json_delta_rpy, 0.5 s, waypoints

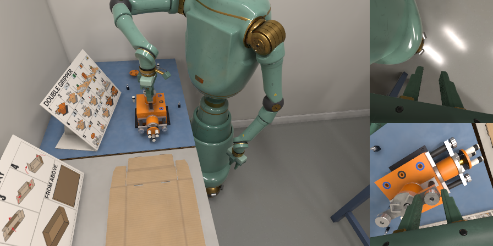R 413 -38 976, 0 -1 -100, 73 68 0, 34. L 74 282 483, 0 0 -100, 2 100 0, 30. Base. Camera 833 674 1638, -47 -52 -71, -77 64 3

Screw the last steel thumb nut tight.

{"right": {"position": {"x": 0.0, "y": 0.6, "z": -0.1}, "rotation": {"roll": 0.2, "pitch": 0.3, "yaw": 56.5}}, "left": {"position": {"x": -0.2, "y": 0.0, "z": 0.1}}, "base": {"forward": 0.2, "left": 0.1, "turn_left": 0.0}}
